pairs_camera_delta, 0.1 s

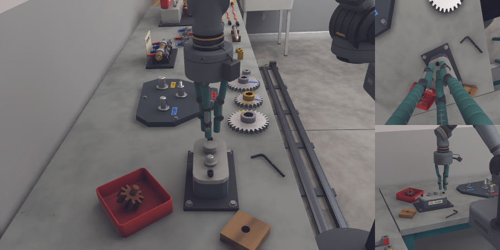R 52 8 763, 5 84 54, 97 -18 18, 19. Camera 520, -5 -84 -54

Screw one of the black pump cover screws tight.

position x=+0 y=+6 z=+4 rotation rx=-1.6 ry=-22.3 rz=-14.2
